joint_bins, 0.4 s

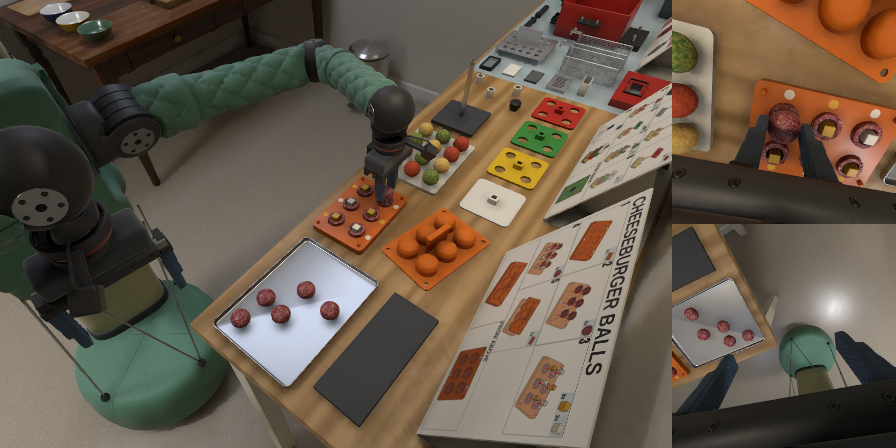R joints 116 22 -86 102 -64 98 -97, 637 77 1139, 0 0 -100, 0 -100 0, 110. L joints -19 84 34 118 91 -106 36, 545 618 915, 0 0 -100, 20 -98 0, 35. Torso joints 491. Base. Camera 1010 108 1579, -52 41 -75, 65 76 -4

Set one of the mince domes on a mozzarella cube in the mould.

128 128 128 128 128 128 128 255 127 125 126 129 124 130 127 73 128 128 128 128
